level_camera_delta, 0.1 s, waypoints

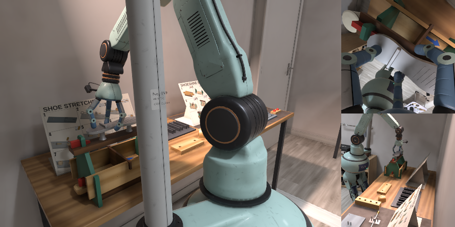R -233 267 725, -16 97 -17, 73 23 64, 70, tips 0 -43 146, 38 21 146, -37 21 146. Base. Camera 510, 0 30 95, 100 1 0

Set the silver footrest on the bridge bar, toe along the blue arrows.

R510454494500500500499t500499500i500500500m500500500 B500500500
